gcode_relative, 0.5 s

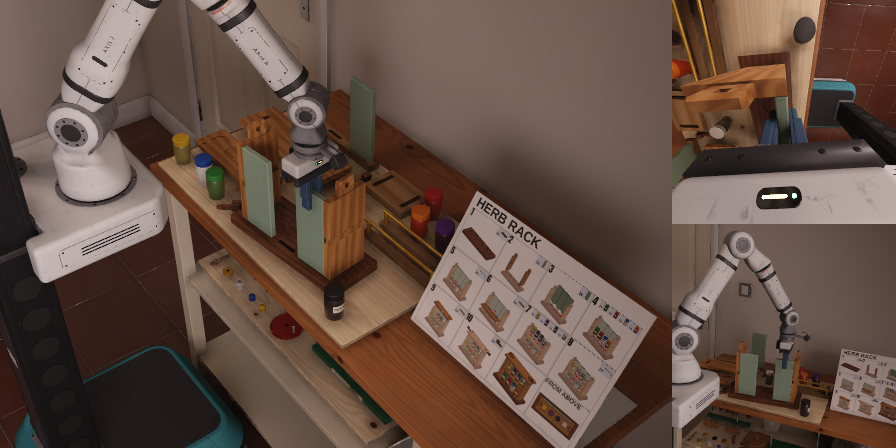R 373 -322 212, 0 -1 -100, -99 -12 0, 14. Base. Camera -419 -1443 1310, 46 61 -65, 80 -61 0

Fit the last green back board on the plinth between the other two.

G91 G1 X0.1 Y0.0 Z-0.5 A0.0 B0.0 C0.0 S30.8
